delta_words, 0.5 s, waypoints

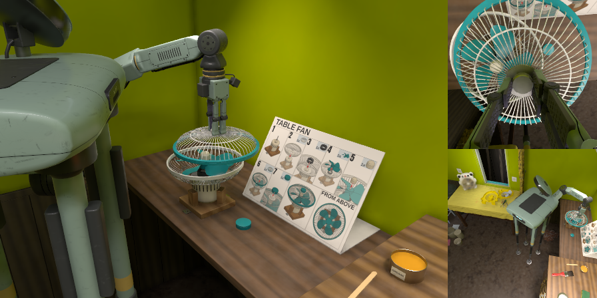R -32 366 1063, 0 100 -1, 53 -1 -85, 30. Base. Camera 664, -1 38 92, 100 2 0

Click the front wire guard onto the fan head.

R left 39 down 45 away 56 ccw 4 close 30 B500500500
